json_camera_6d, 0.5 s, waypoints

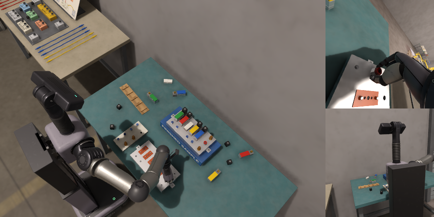R 33 391 1430, -5 52 86, 29 83 -48, 14, tips 14 21 104, 12 57 106, 5 38 52, -9 36 47. Base. Camera 2323, 4 -51 -86
{"arm": {"position": [0.033, 0.391, 1.430], "rotation": [0.956, -0.225, 0.188, 0.290, 0.826, -0.483], "gripper": 0.014, "thumb": [0.014, 0.021, 0.104], "index": [0.012, 0.057, 0.106], "middle": [0.005, 0.038, 0.052], "ring": [-0.009, 0.036, 0.047]}, "base": [0.000, 0.000, 0.000]}

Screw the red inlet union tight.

{"arm": {"position": [0.031, 0.389, 1.432], "rotation": [0.147, -0.843, 0.517, 0.988, 0.151, -0.035], "gripper": 0.019, "thumb": [0.013, 0.018, 0.104], "index": [0.012, 0.060, 0.105], "middle": [0.005, 0.037, 0.061], "ring": [-0.009, 0.034, 0.055]}, "base": [0.000, 0.000, 0.000]}
